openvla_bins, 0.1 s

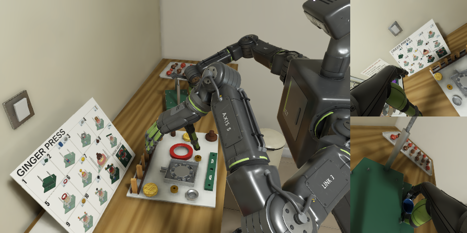R 103 -93 1435, 2 85 53, 29 -51 81, 34, tips 15 22 124, 24 70 125, 6 72 125, -10 43 56, -22 42 51. L -3 75 682, 1 84 54, 99 5 -10, 96, tips 15 12 123, 21 -106 124, 4 -106 125, -13 -107 122, -28 -104 102. Base. Camera 736, -1 -84 -54

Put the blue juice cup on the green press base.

128 127 128 128 128 128 53 128 122 129 129 130 129 127 130 129 128 128 128 128 128 128 128 128 128 128 128 128 255 128 128 128 128 128 128 128 128 128 128 128 128 128 128 128 128 128 128
